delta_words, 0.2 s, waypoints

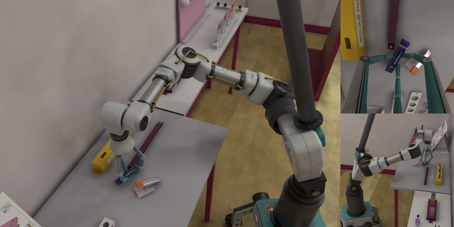R -189 905 668, 2 100 0, 69 -1 -73, 33, tips 0 -20 200, 18 13 201, -20 15 202. Base. Camera 947, -3 68 74, 100 4 0

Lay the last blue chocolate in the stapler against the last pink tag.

R left 49 down 6 near 41 cw 6 tipleft 1 close 15t500509497i497493499m502495499 B500500500
